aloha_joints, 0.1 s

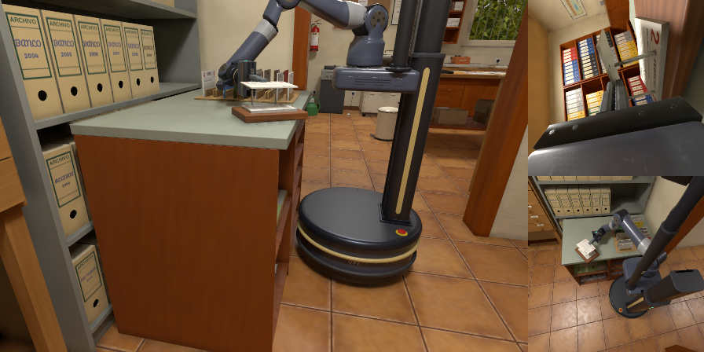R joints -33 83 54 76 99 -49, 364 453 879, -76 65 -5, 4 -3 -100, 3. Torso joints 533. Base. Camera 74 1410 968, 26 -89 -38, -96 -29 1
[-0.577, 1.457, 0.939, 1.321, 1.726, -0.853, 0.03, 0.533, 0.000, 0.000, 0.000]

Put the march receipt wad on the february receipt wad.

[-0.578, 1.463, 0.937, 1.323, 1.724, -0.857, 0.00, 0.533, 0.000, 0.000, 0.000]
